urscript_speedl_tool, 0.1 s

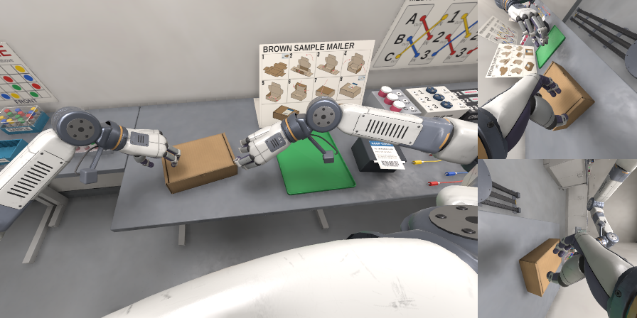R 27 460 338, -46 77 45, -70 0 -71, 42, tips 15 18 125, 24 75 125, 6 75 126, -10 40 66, -21 39 59. L -223 484 327, -3 98 20, -99 0 -16, 49, tips 15 -15 124, 23 -79 125, 7 -79 125, -10 -40 66, -21 -39 59. Base. Head -19 55. Camera 613, 0 82 58, 100 0 0

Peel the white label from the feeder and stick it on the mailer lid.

speedl(in_tool([0.000, 0.000, 0.000, 0.00, 0.00, 0.00]), a=5) # right
rq_move(142) # right
set_thumb([0.000, 0.000, 0.000]) # right
set_index([0.000, 0.000, 0.000]) # right
set_middle([0.000, 0.000, 0.000]) # right
set_ring([0.000, 0.000, 0.000]) # right
set_little([0.000, 0.000, 0.000]) # right
speedl(in_tool([0.040, 0.094, -0.177, 0.00, 0.00, 0.00]), a=5) # left
rq_move(122) # left
set_thumb([0.000, 0.000, 0.000]) # left
set_index([0.000, 0.000, 0.000]) # left
set_middle([0.000, 0.000, 0.000]) # left
set_ring([0.000, 0.000, 0.000]) # left
set_little([0.000, 0.000, 0.000]) # left
set_base([0.000, 0.000, 0.00])
set_head([0.00, 0.00])
